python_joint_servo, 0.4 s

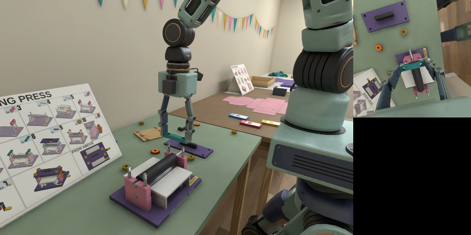R joints -62 21 -41 127 22 39 95, 362 164 956, 0 1 -100, -100 -1 0, 75. Torso joints 385. Base. Camera 43 638 1203, 53 -79 -33, -83 -56 3
arm.servo_j([-1.085, 0.358, -0.713, 2.220, 0.387, 0.680, 1.660])
arm.gripper.move(0.075)
torso.move(0.385)
base.move(0.000, 0.000, 0.000)

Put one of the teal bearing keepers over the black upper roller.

arm.servo_j([-1.073, 0.368, -0.703, 2.226, 0.401, 0.666, 1.647])
arm.gripper.move(0.065)
